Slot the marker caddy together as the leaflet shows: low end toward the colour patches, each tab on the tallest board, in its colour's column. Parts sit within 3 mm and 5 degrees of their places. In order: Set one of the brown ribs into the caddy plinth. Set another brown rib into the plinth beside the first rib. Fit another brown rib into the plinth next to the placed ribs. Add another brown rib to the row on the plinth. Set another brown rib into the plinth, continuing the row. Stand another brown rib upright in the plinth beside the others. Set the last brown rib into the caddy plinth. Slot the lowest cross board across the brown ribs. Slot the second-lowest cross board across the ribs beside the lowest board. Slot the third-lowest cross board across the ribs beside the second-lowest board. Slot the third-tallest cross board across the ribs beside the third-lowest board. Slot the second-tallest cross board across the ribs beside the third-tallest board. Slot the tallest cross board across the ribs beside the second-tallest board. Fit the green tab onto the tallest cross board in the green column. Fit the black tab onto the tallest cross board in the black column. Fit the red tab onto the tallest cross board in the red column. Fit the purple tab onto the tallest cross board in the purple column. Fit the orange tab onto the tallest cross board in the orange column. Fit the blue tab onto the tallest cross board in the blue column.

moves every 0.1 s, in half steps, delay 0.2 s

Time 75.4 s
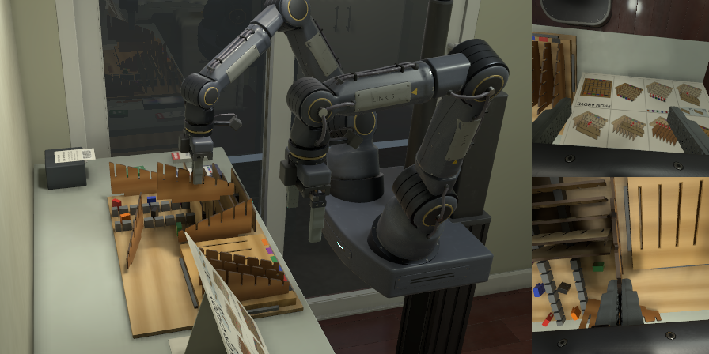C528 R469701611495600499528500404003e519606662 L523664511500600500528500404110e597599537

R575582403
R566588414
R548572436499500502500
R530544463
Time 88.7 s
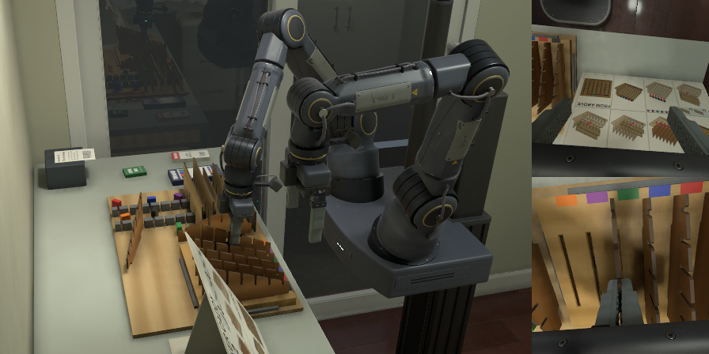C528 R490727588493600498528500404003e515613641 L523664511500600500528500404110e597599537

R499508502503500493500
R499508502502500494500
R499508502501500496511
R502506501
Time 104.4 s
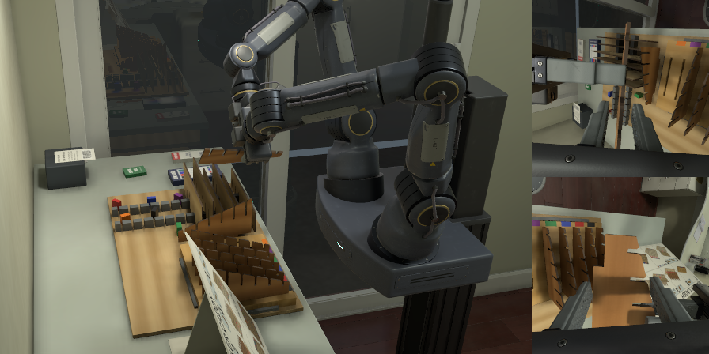C528 R503672593519572433537431437065e542600685 L495666586480570568519571432026e581600535

hold
L503498500500500500474
hold
hold
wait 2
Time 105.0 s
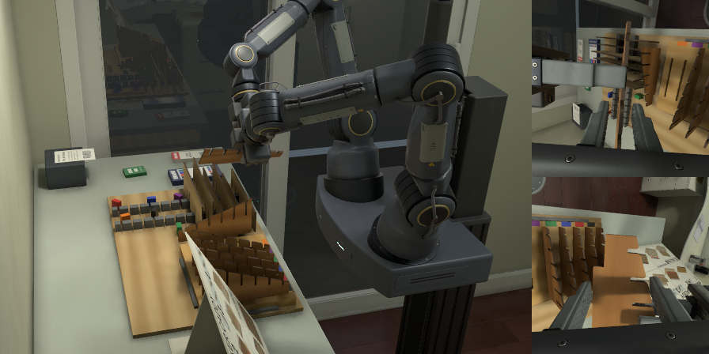C528 R503671593519572433537431437065e542600685 L495667587480570568519571433024e580600535

hold
hold
hold
R503498500500500500516
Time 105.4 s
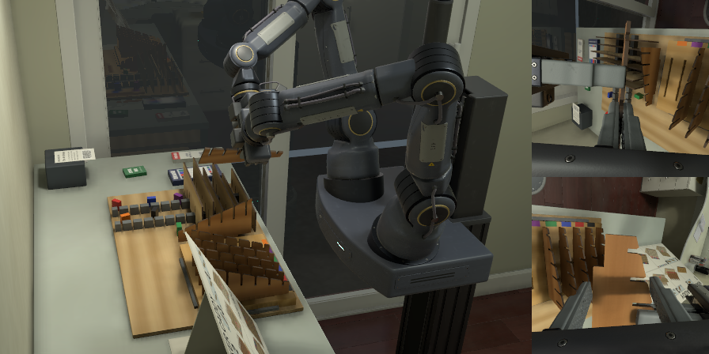C528 R503671593520572433537431437065e542600685 L495667587480570568519571432003e580600535

hold
hold
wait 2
R503500502
R498484516
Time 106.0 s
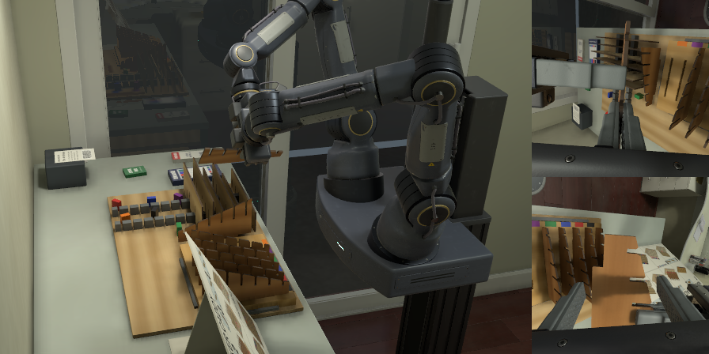C528 R503671593520572433537431437081e541600685 L495667587480570568519571433003e580600535

R490458541
R487452551502500501500
R489474545506500502500
R485496547513502503500
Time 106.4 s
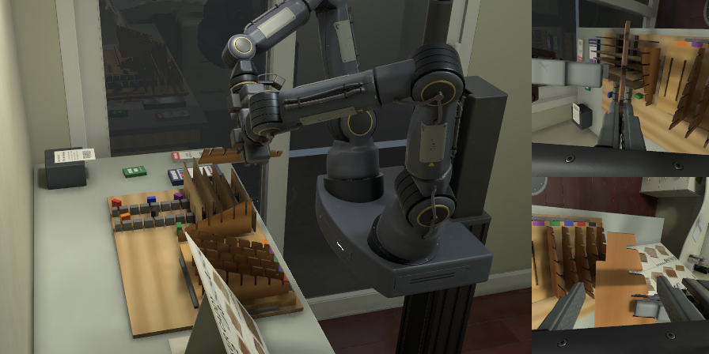C528 R501665600519572433537432437081e547599687 L495667587480570569519571433003e580600535

R477504564519504505500
R471502584525506507500
R467504599532508508500
R464504607534508509500
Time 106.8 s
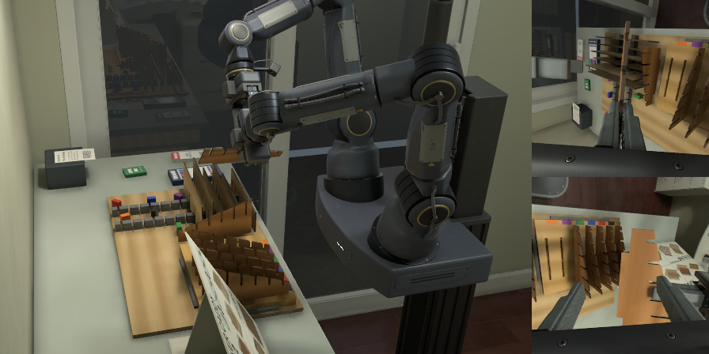C528 R497665610516579441537439430081e549599688 L495667587480570569519571433003e580600535

R464504607532508508500
R464504609533508506500
R463504611536508506500
R464502609535506507500
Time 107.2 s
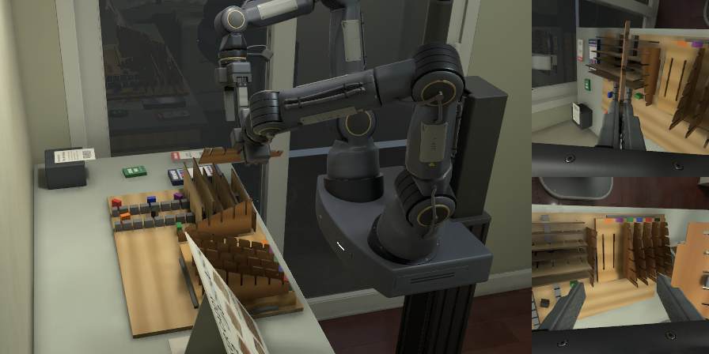C528 R489666633508591460535460416081e553599690 L495667587480570568519571433003e580600535

R464502609533506506500
R468500605532506505500
R470500599532508505500
R474500577526506503500
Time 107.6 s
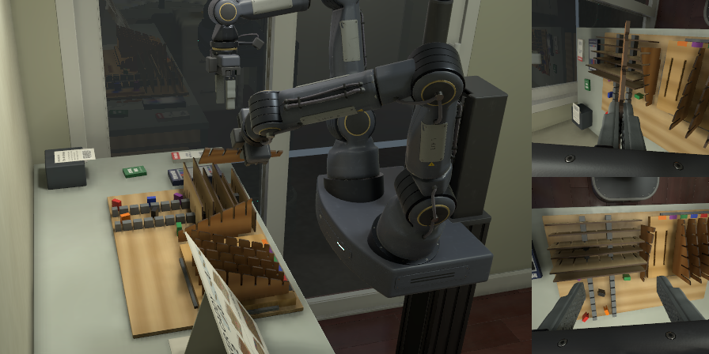C528 R481666656502598483532483407081e554599690 L495667587480570568519571433003e580600535

R483500553519504502500
R492500529
R498500512504500501500
hold
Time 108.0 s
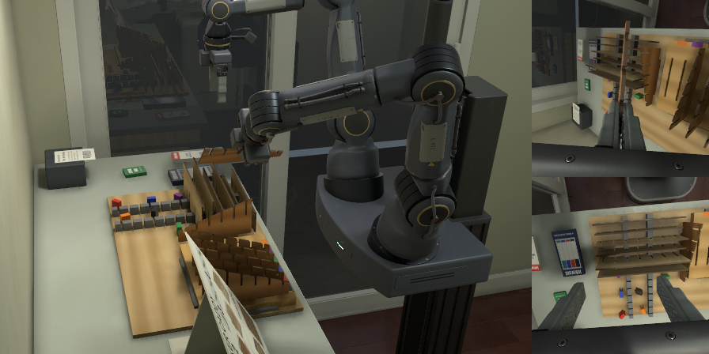C528 R476666670500600499529499404081e551599689 L495667587480570568519571432003e580600535

hold
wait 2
R504498498
hold
R504498498
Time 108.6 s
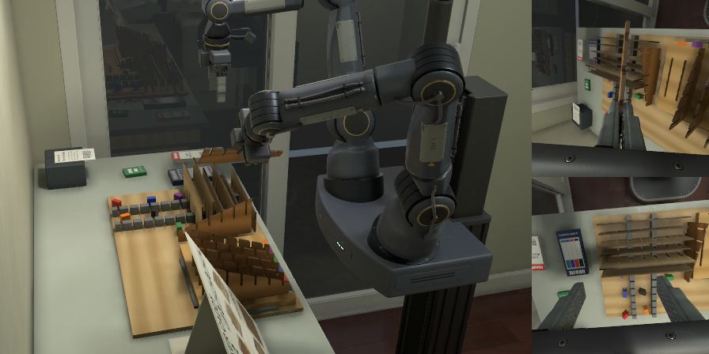C528 R475667671500600500529500404081e551599689 L495667587480570568519571432003e580600535

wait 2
R503498500
L502502501
L500514503494500498500
L498532506487498497500
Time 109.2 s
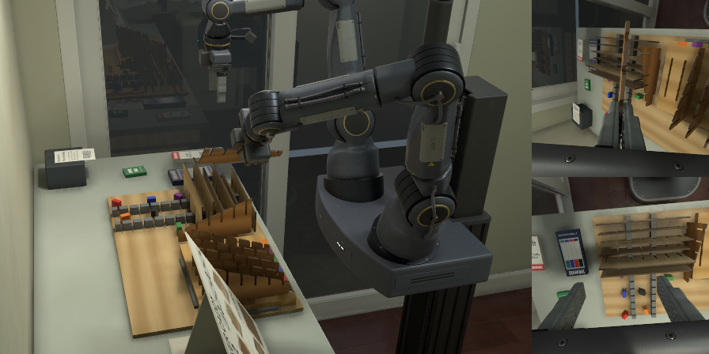C528 R476667671500600500529500404081e551599689 L495667587480570568519571432003e580600535

L493562512475498496500
L489592517464498494500
L485614522455498492500
L484620523451498491500
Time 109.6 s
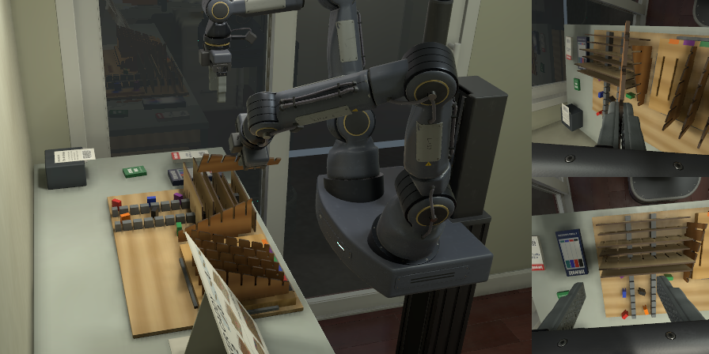C528 R476666671500600500529500404081e551599689 L494674588481577561521564426003e576601536

L484624523449498490500
L484620520449498493500
L485612519452498493500
L488600518457498493500
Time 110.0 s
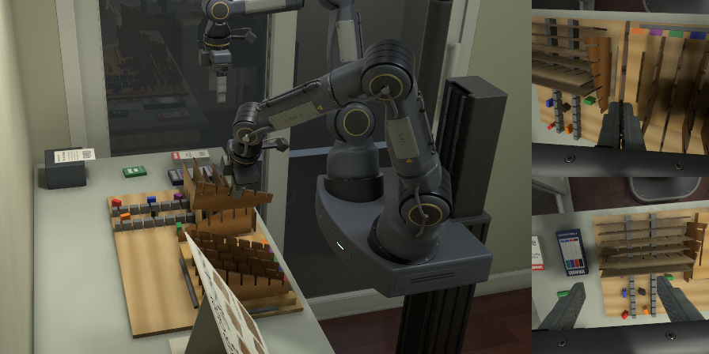C528 R475666671500600500529500404081e551599689 L490700593487594531526534409003e558603547

L493572512470498496500
L496544505481500498500
L500518500
L501506498497500500500
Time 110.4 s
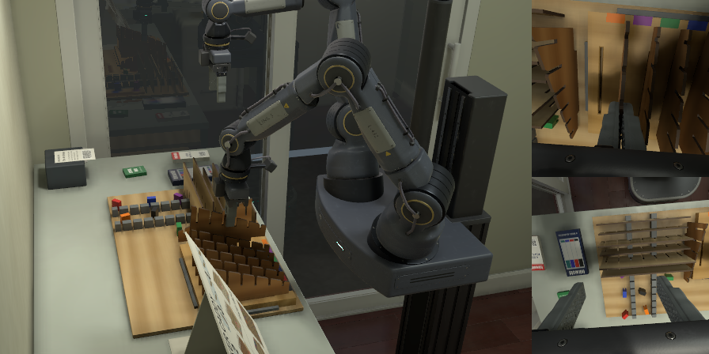C528 R475667671500600500529500404081e551599689 L487721597492600502528504404003e543610569

hold
L503498500
hold
hold
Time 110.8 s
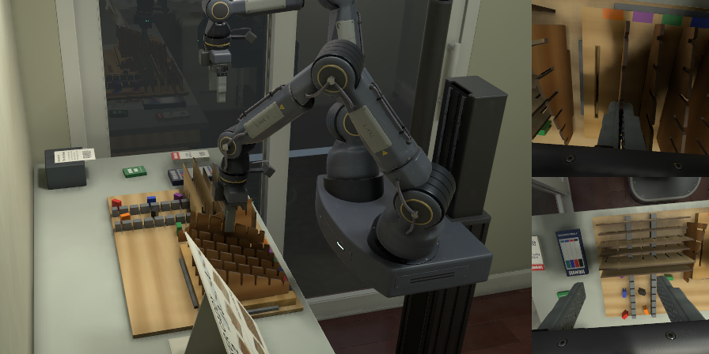C528 R476666671500600500529500404081e551599689 L486724597492600498528500404003e541611572

hold
L504496498
hold
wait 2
L501486498
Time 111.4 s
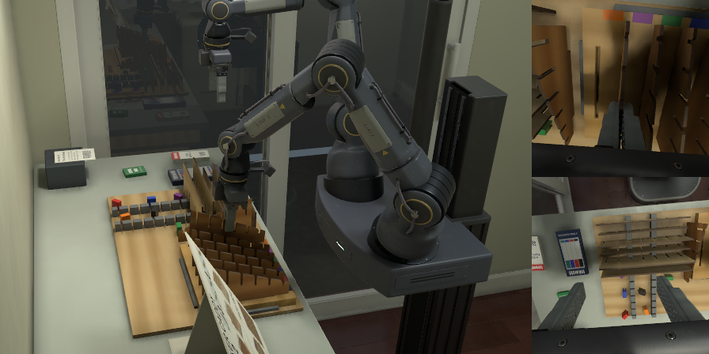C528 R475667671500600500529500404081e551599689 L487723597492600498528500404003e542611572

L501466498
L501436498
L504414498498498499500
L504408498496492499500
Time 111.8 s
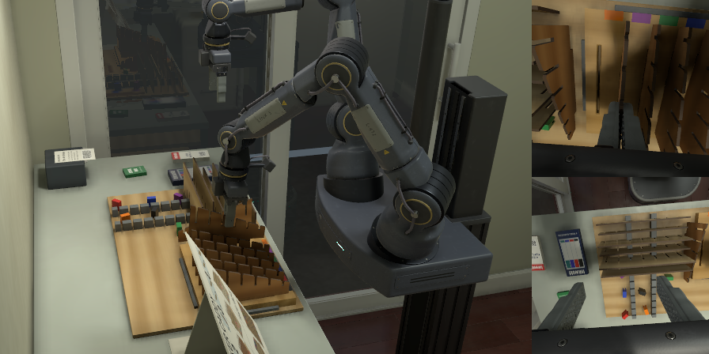C528 R475667671500600500529500404081e551599689 L487719597493600498528500404003e543610571

L502418497490482497500
L503444493481466492500
L506470492473450486500
L509488492468440479500
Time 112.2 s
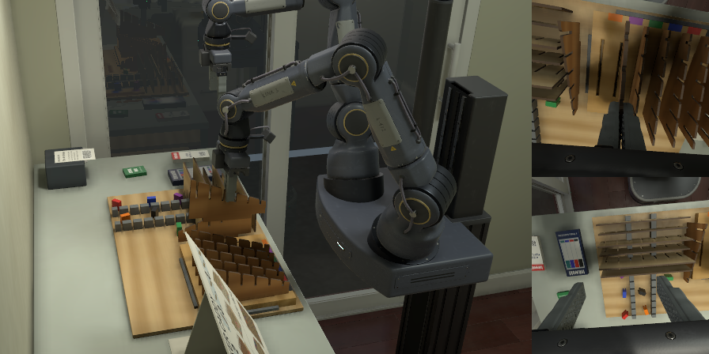C528 R476666671500600500529500404081e551599689 L487701597495600492537495407003e551605570

L513494493466434475500
L515500494470436473500
L514506496477442474500
L511516496483458479500
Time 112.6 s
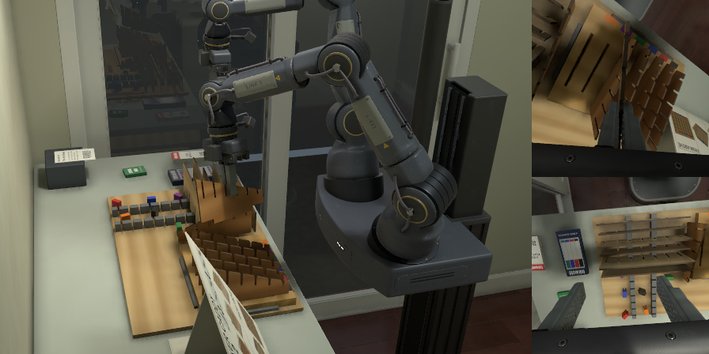C528 R475667671500600500529500404081e551599689 L488698595518594472569468435003e546610582

L508522496491474485500
L506516499
hold
hold
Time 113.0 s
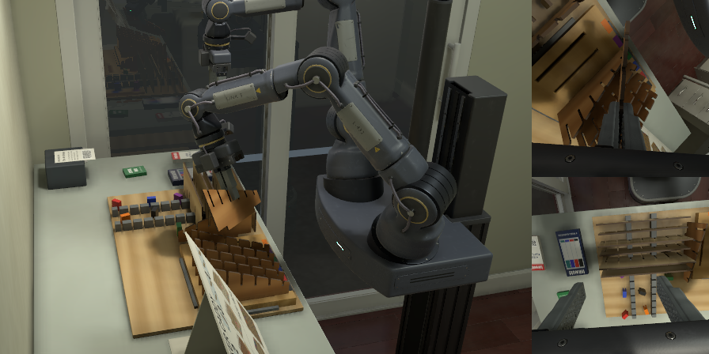C528 R475667671500600500529500404081e551599689 L490702595539587471578452460003e536619588

hold
L501492498502506504500
L500486497505516509500
L497490498512532517500
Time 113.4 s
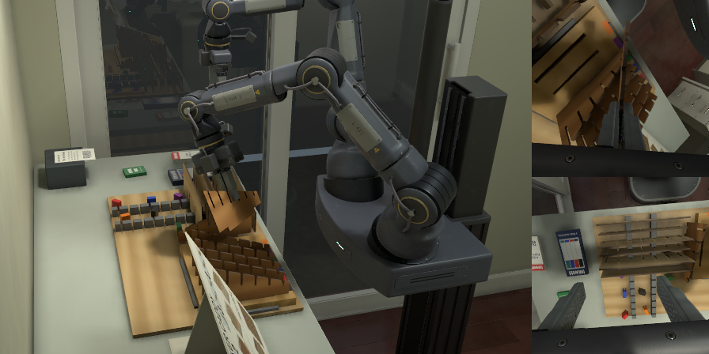C528 R476666671500600500529500404081e551599689 L490702595539588471578452460003e536620588

L494498498517546524500
L493500502523556526500
L492500504528564525500
L493504505531564522500
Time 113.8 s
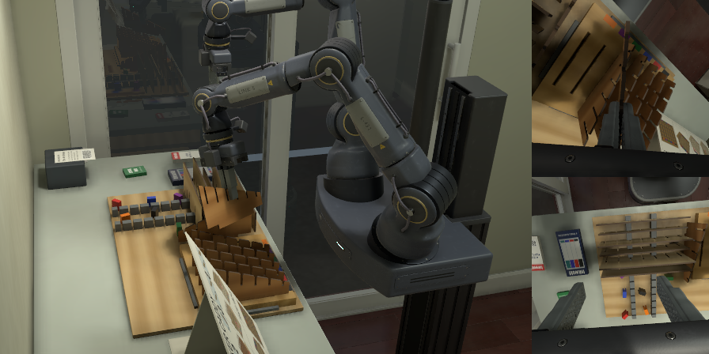C528 R476667671500600500529500404081e551599689 L489701595519594472570467437003e542613585

L496510505532558518500
L498532506527546514500
L499556504519532508500
L500578503510518503500
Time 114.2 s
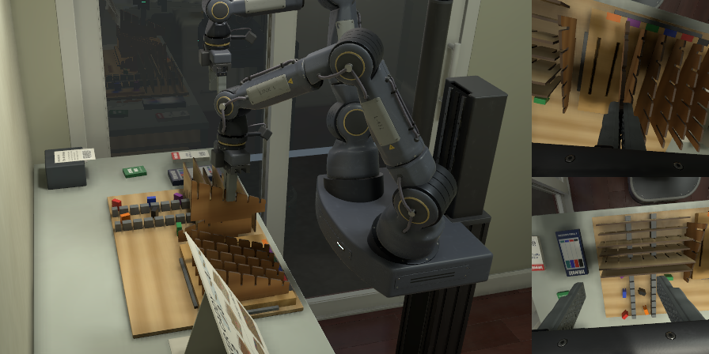C528 R476666671500600500529500404081e551599689 L487703596496599491538493408003e550605573

L502586501
L503570500
L504546498
L502518497
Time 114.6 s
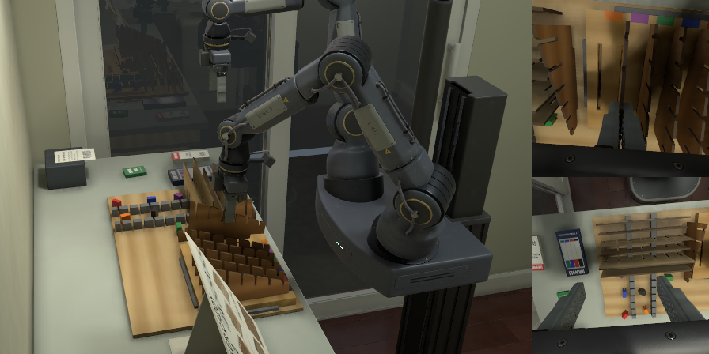C528 R475667671500600500529500404081e551599689 L487719597493600498528500404003e545609571

hold
hold
hold
hold
L503502500
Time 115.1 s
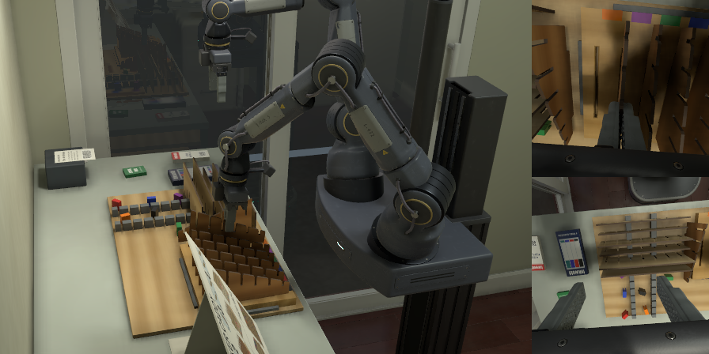C528 R475666671500600500529500404081e551599689 L487723597493600498528500404003e542611572

L503508500
L503510500
L503510500
L507508501
L510508500501500498500
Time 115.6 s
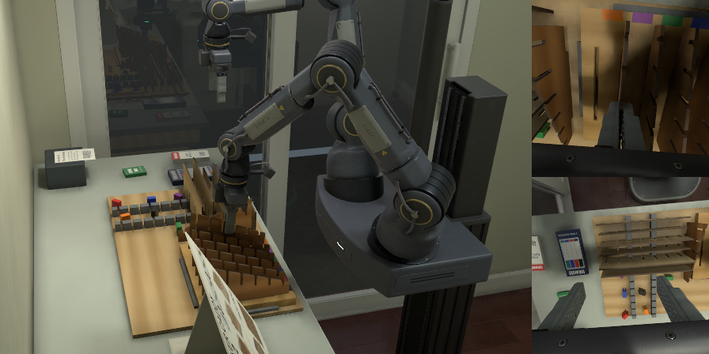C528 R475667671500600500529500404081e551599689 L487725597493600498528500404003e541612573

L506508499504500495500
L501508498503500493500
L501510498502500491500
L500508500502500491500
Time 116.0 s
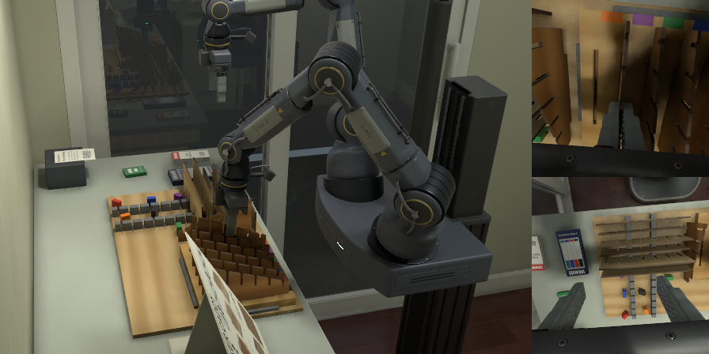C528 R475667671500600500529500404081e551599689 L487727597494600499528501404003e540612572

L500508500
L501508498501500496511
L501504498
hold
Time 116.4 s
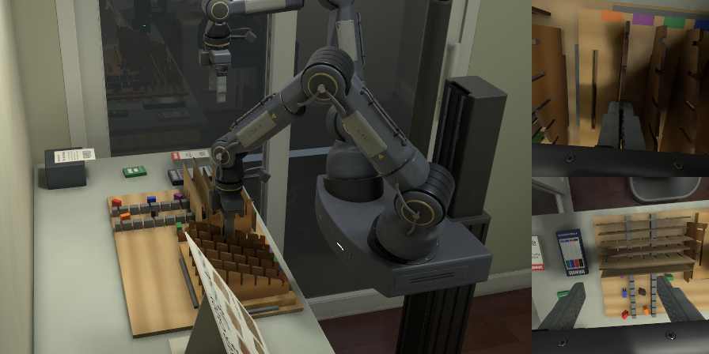C528 R475667671500600500529500404081e551599689 L486729597499600500528500404003e537615571

L501500498
hold
hold
hold
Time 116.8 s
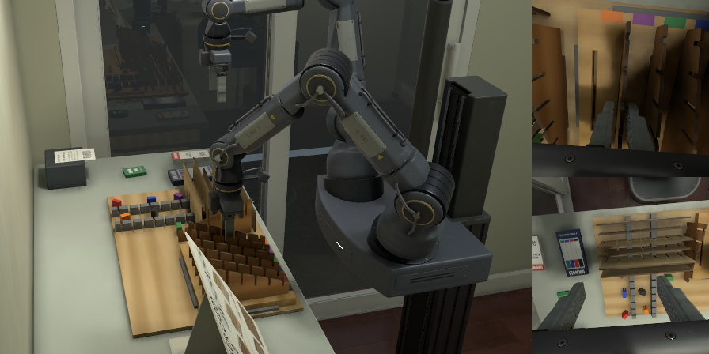C528 R476666671500600500529500404081e551599689 L486729597500600500528500404014e536616571

hold
hold
L503484500
L503466500
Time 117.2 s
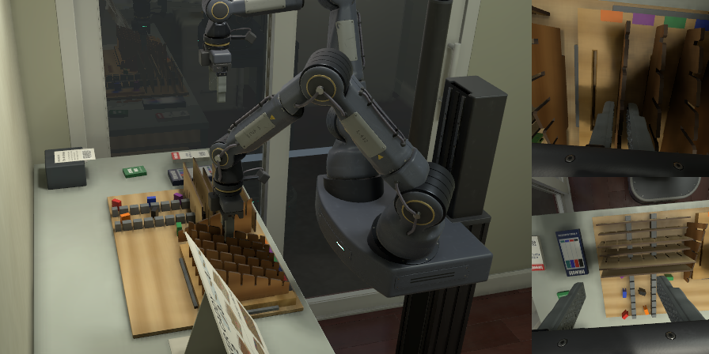C528 R475667671500600500529500404081e551599689 L486729597500600500528500404014e536616571

L501436498
L503412493
L512388476
L522382453
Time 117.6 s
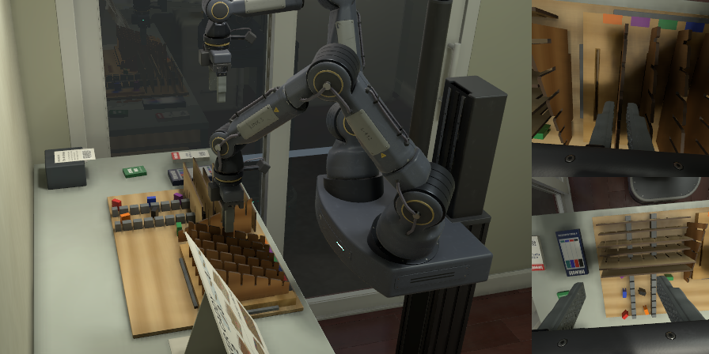C528 R475667671500600500529500404081e551599689 L486720597500600500528500404014e539613570

L535378421
L547378397
L554378382
L556378373
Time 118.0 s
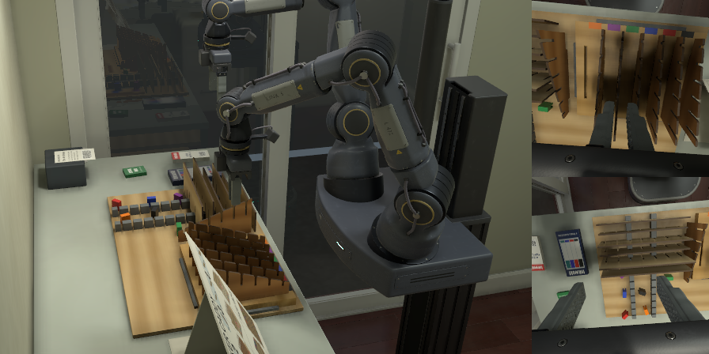C528 R476667671500600500529500404081e551599689 L493692582500600500528500404014e560601556

L558390370
L556406368
L557436371
L554466374
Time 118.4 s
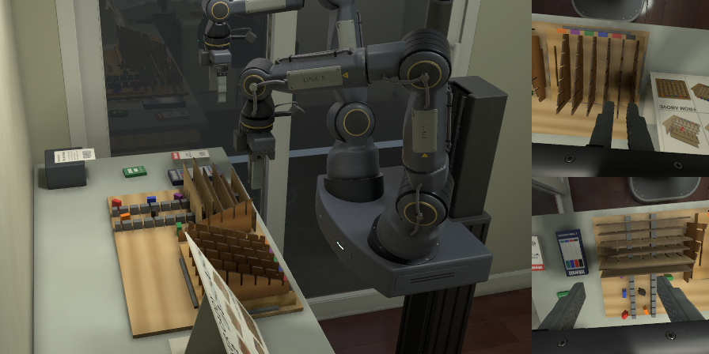C528 R476666671500600500529500404081e551599689 L503671559500600500528500404014e577597546

L556486373
L556496373
L554500382
L547500397
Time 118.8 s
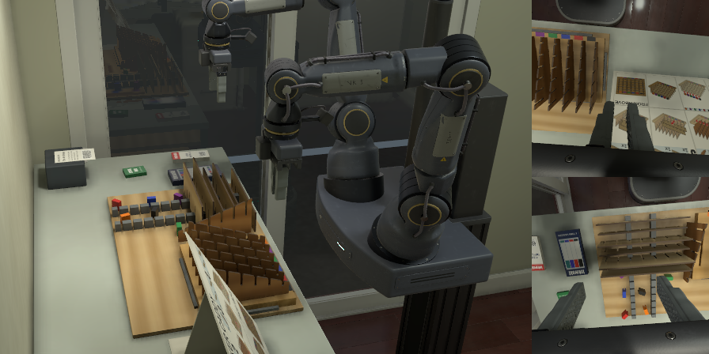C528 R476666671500600500529500404081e551599689 L516664529500600500528500404014e593598539

L534498425
L523498452
L510498478
hold
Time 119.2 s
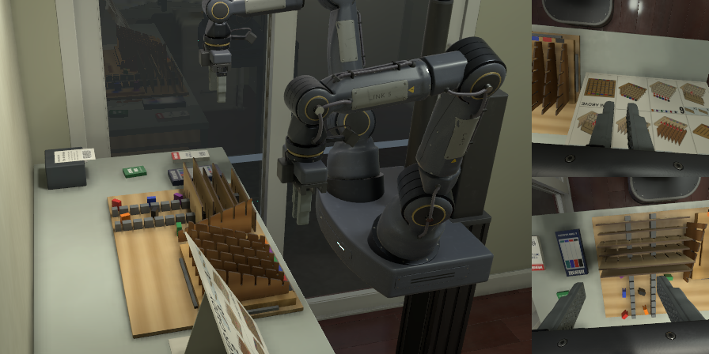C528 R476666670500600500529500404081e551599689 L523664513500600500528500404014e596598538

hold
hold
hold
hold
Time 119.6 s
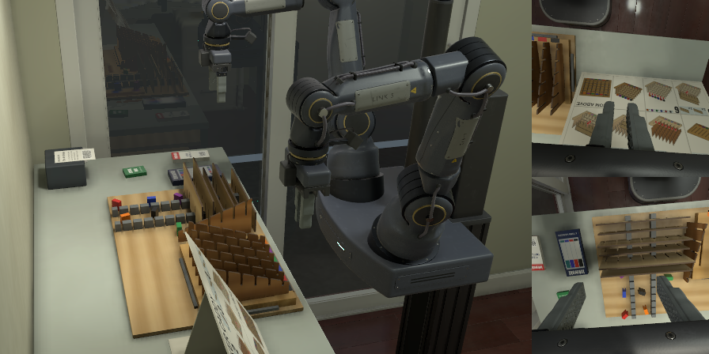C528 R476666671500600500529500404081e551599689 L523664511500600500528500404014e597598538

L502500504
hold
hold
hold
R506510487500500500460
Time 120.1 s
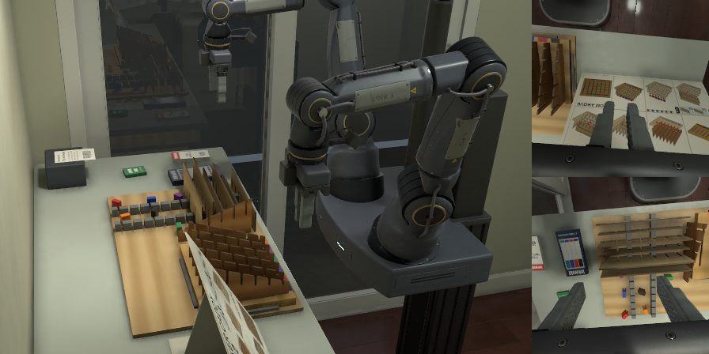C528 R476666671500600500529500404081e551599689 L523664511500600500528500404014e597598538

R507526469500500500460
R512554440500500500460
R518576417500500500460
R523594398500500500460
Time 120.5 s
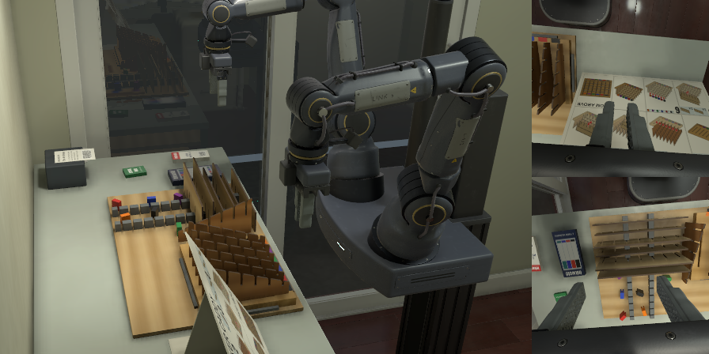C528 R476669668500600500529500404076e550599689 L523664511500600500528500404014e597598538

R524602386499500502469
R524606383
R524606383
R522598392
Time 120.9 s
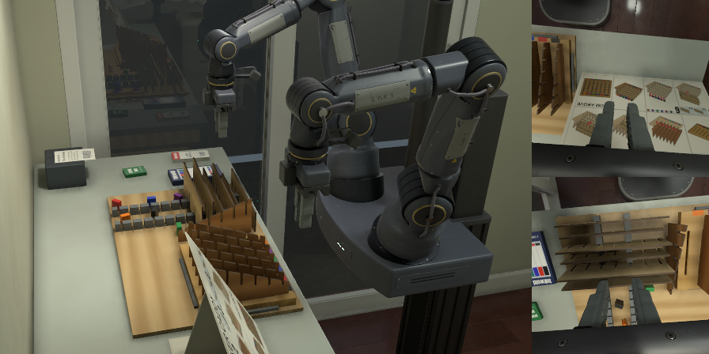C528 R480691644500600500529500404016e537601684 L523664511500600500528500404014e597598538

R521586404
R515562433
R511538458
R505518481
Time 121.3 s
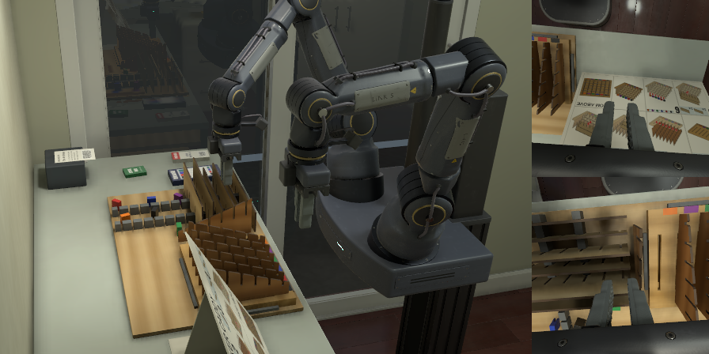C528 R485711623500600500529500404016e522605671 L523664511500600500528500404014e597598538

hold
hold
hold
hold
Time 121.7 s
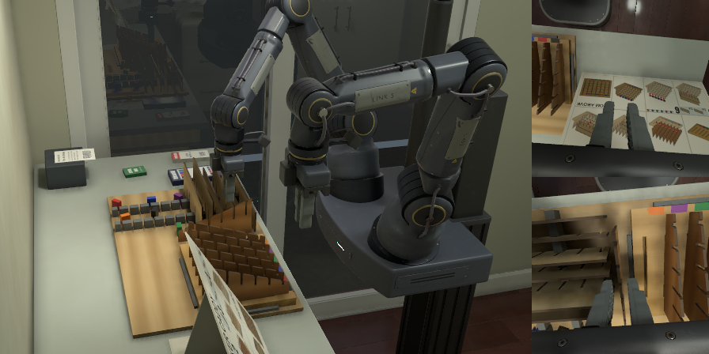C528 R486714619500600500529500404016e520606669 L523664511500600500528500404014e597598538

hold
R500498503
hold
R500498503
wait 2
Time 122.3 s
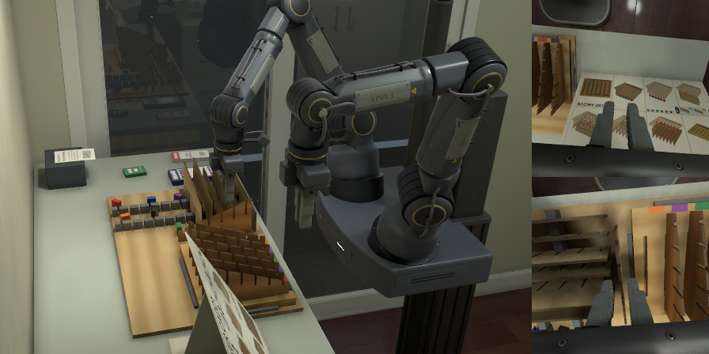C528 R485714619500600500529500404016e520606669 L523664511500600500528500404014e597598538

R502508501
R502520501
R502538501
R502548501
R502542501
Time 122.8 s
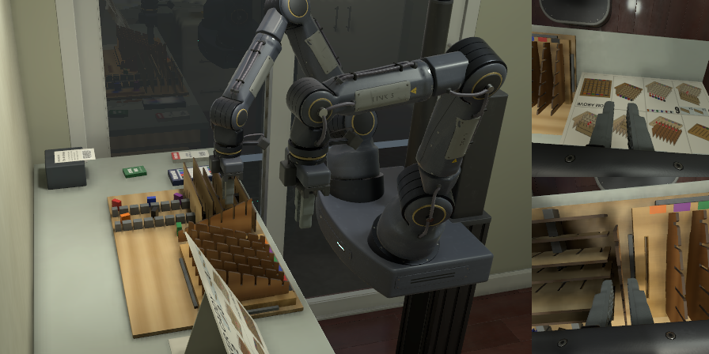C528 R485718619500600500529500404016e518607668 L523664511500600500528500404014e597598538

R503528502
R503514502
R502504501500500500500
hold
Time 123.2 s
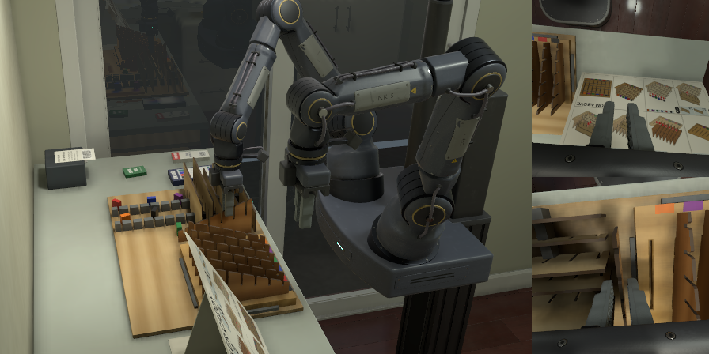C528 R485725619500600500529500404016e514610665 L523664511500600500528500404014e597598538

R500498500500500500484
hold
R503498500
hold
hold
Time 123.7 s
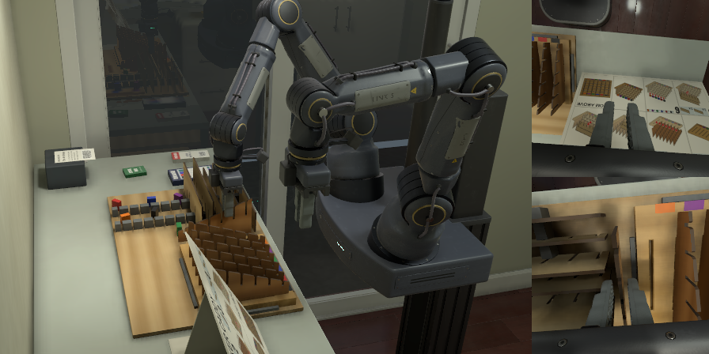C528 R485725619500600500529500404016e514610665 L523664511500600500528500404014e597598538

hold
hold
hold
R502484501
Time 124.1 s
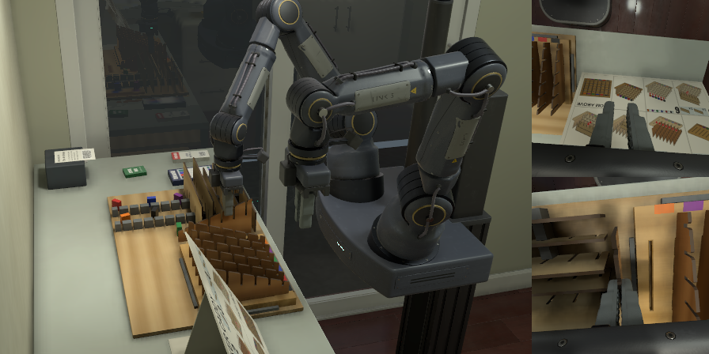C528 R485725619500600500529500404003e514610665 L523664511500600500528500404014e597598538

R502466501
R502436501
R502412501500498500500
R500392500500490500500
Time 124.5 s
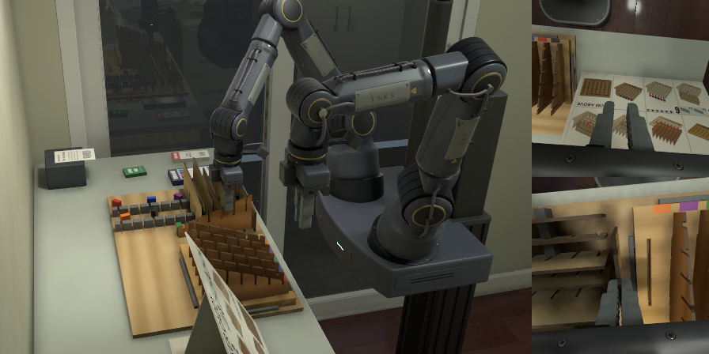C528 R485721619500600500529500404003e516609666 L523664511500600500528500404014e597598538

R498390499501478498500
R498412496501458498500
R496438492501440498500
R495468491501428498500e488508508
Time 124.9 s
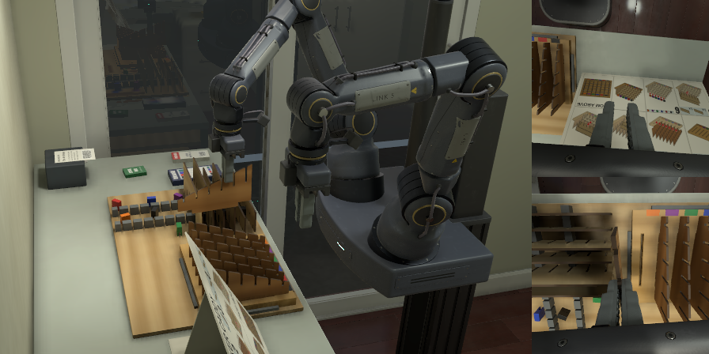C528 R485699618500600500540500408003e526603673 L523664511500600500528500404014e597598538

R494488488501420498500
R494498488501416498500
R494498488500416500500
R496500489502418501500
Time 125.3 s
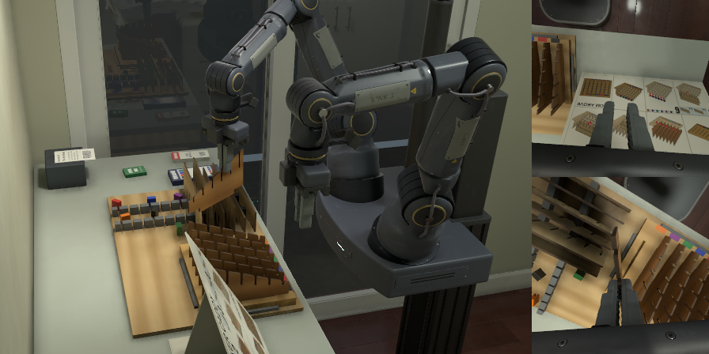C528 R483693616501600501581500442003e525604675 L523664511500600500528500404014e597598538

R494498488502418501500
R493500489503416500500
R493500489502416501500
R494498488502416501500
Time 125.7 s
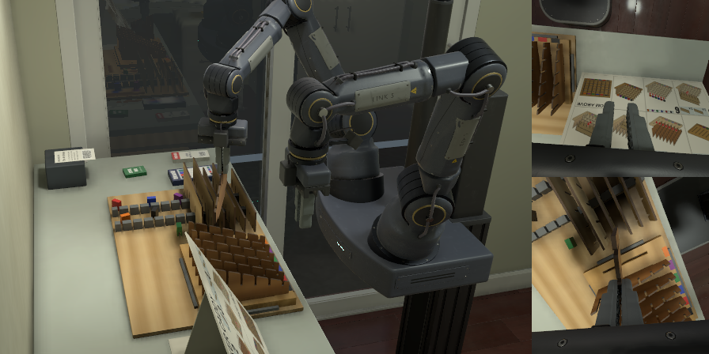C528 R482693613500600503600500499003e521606674 L523664511500600500528500404014e597598538

R494498488502418501500
R494498488502416501500
R494500488500416503500
R492504488500418503500
